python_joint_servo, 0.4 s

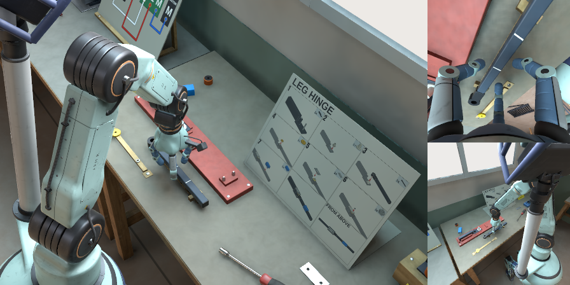R joints -37 9 128 -10 36 -148, 267 214 882, -1 -1 -100, -97 -23 2, 56, tips 0 -36 147, 31 18 147, -31 18 147. Torso joints 208. Base. Camera 2 -694 1996, 27 62 -74, 92 -39 1
arm.servo_j([-0.644, 0.163, 2.234, -0.182, 0.625, -2.587])
arm.gripper.move(0.056)
arm.move_thumb(0.000, -0.036, 0.147)
arm.move_index(0.031, 0.018, 0.147)
arm.move_middle(-0.031, 0.018, 0.147)
torso.move(0.208)
base.move(0.000, 0.000, 0.000)

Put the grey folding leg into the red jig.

arm.servo_j([-0.640, 0.192, 2.245, -0.193, 0.583, -2.577])
arm.move_index(0.032, 0.018, 0.147)
